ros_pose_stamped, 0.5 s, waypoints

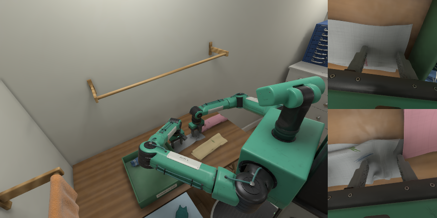R 553 -119 804, 0 0 -100, -31 -95 0, 57. L 600 55 804, 1 0 -100, 31 95 0, 58. Base. Camera 29 605 1730, 61 -52 -60, -71 -69 -13
right_pose: {position: {x: 0.5535, y: -0.1187, z: 0.8041}, orientation: {x: -0.988, y: 0.155, z: -0.001, w: 0.002}}
right_gripper: {position: 0.0572}
left_pose: {position: {x: 0.5999, y: 0.0550, z: 0.8035}, orientation: {x: 0.157, y: 0.988, z: -0.001, w: 0.004}}
left_gripper: {position: 0.0579}
base: {forward: 0.0000, left: 0.0000, turn_left: 0.000}

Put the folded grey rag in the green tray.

right_pose: {position: {x: 0.5541, y: -0.1161, z: 0.8053}, orientation: {x: -0.988, y: 0.155, z: -0.001, w: 0.002}}
right_gripper: {position: 0.0602}
left_pose: {position: {x: 0.5990, y: 0.0518, z: 0.8036}, orientation: {x: 0.157, y: 0.988, z: -0.001, w: 0.005}}
left_gripper: {position: 0.0609}
base: {forward: 0.0001, left: 0.0000, turn_left: 0.000}
